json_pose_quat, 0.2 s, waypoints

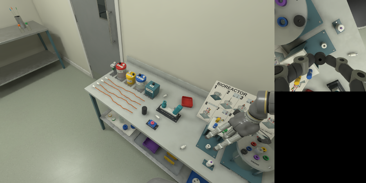R 461 -195 217, 0 1 -100, -56 83 1, 20, tips 0 -23 175, 30 126 156, 0 20 177, -30 126 156. Base. Camera 17 179 878, 67 20 -72, 28 -96 0
{"arm": {"position": [0.461, -0.195, 0.217], "rotation": [0.003, -0.291, 0.957, 0.004], "gripper": 0.020, "thumb": [0.000, -0.023, 0.175], "index": [0.030, 0.126, 0.156], "middle": [0.000, 0.020, 0.177], "ring": [-0.030, 0.126, 0.156]}, "base": [0.000, 0.000, 0.000]}

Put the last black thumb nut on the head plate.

{"arm": {"position": [0.438, -0.252, 0.220], "rotation": [-0.002, -0.328, 0.945, -0.001], "gripper": 0.005, "thumb": [0.000, -0.008, 0.170], "index": [0.030, 0.127, 0.155], "middle": [0.000, -0.002, 0.168], "ring": [-0.030, 0.126, 0.155]}}
